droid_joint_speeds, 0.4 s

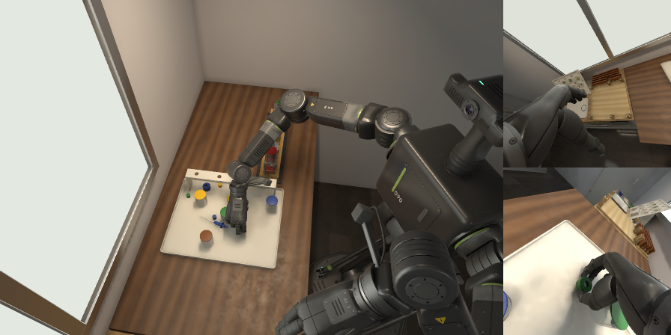R joints 72 52 -100 79 119 -40 -63, 484 -250 26, 0 0 -100, 35 94 0, 24, tips 15 26 124, 24 65 125, 6 65 125, -10 40 63, -21 39 56. L joints 110 39 -55 87 74 -113 40, 480 235 560, 0 0 -100, -100 0 0, 96, tips 15 12 123, 21 -106 124, 4 -106 125, -13 -107 122, -28 -104 102. Torso joints 352. Base. Camera 618 339 1154, -17 -59 -79, -96 28 0

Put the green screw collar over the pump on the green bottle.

[0.25, 0.30, 0.06, 0.30, -0.10, -0.21, 0.25, 0.90, -0.002, 0.003, 0.001, -0.002, -0.005, 0.002, 0.002, -0.003, 0.001, 0.000, 0.000, -0.007, -0.001, 0.000, -0.004, 0.00, 0.00, 0.00, 0.00, 0.00, 0.00, 0.00, 0.00, 0.000, 0.000, 0.000, 0.000, 0.000, 0.000, 0.000, 0.000, 0.000, 0.000, 0.000, 0.000, 0.000, 0.000, 0.000, 0.000, 0.000, 0.000, 0.000]
